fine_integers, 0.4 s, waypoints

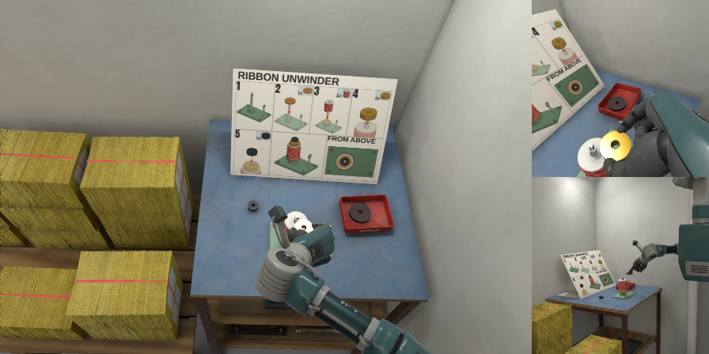R 518 -306 978, 64 16 -75, 25 -97 1, 21, tips 15 21 124, 14 70 125, 6 45 63, -10 43 56, -22 42 51. Base. Camera 87 -192 1821, 56 -2 -83, 1 -100 4
51847,-30647,97804,-28457,-3610,-10647,2067,1466,2142,12430,1440,6950,12522,647,4467,6323,-1021,4324,5563,-2184,4173,5084,0,0,0

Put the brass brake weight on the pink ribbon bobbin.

54441,-30021,97800,-28461,-3605,-10686,555,1619,4142,11933,1754,5002,12009,649,4472,6318,-1047,4279,5577,-2140,4171,5081,-7,-14,1
